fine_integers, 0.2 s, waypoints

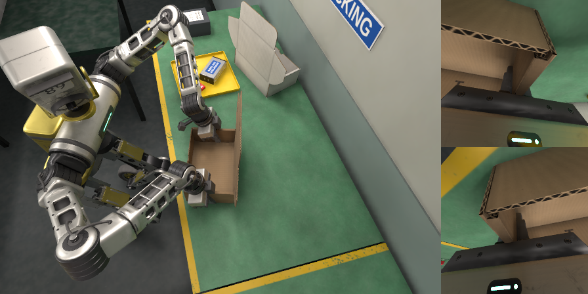R 476 -165 26, 37 3 -93, -7 100 0, 9. L 466 75 28, 37 3 -93, -7 100 0, 9. Base. Camera 537 -459 881, -6 50 -86, 99 12 1
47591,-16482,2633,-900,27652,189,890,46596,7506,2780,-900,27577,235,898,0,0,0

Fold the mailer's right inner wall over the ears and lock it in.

47754,-16252,2760,-764,27512,243,628,46445,7489,2595,-800,27580,211,626,3,-5,-2
